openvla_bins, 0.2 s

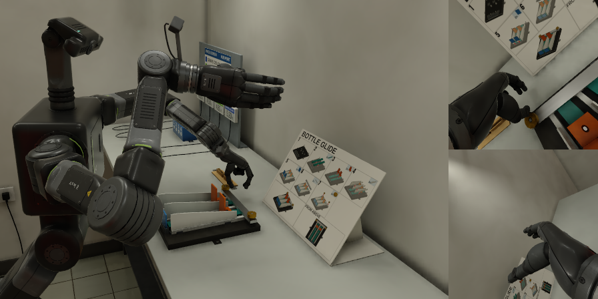R 74 -153 918, 75 -11 65, 64 35 -68, 96, tips 15 -12 123, 21 106 124, 4 106 125, -13 107 122, -28 104 102. L 48 129 1553, -2 94 35, -97 6 -22, 35, tips 12 -28 123, 24 -77 126, 7 -77 125, -10 -41 66, -21 -39 59. Base. Camera 721, 2 -94 -35

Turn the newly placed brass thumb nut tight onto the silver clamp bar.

128 128 127 128 128 128 255 128 128 128 128 128 128 128 128 128 128 128 128 128 128 128 125 129 124 128 119 124 111 130 130 128 128 128 128 128 128 128 128 128 128 128 128 128 128 128 128
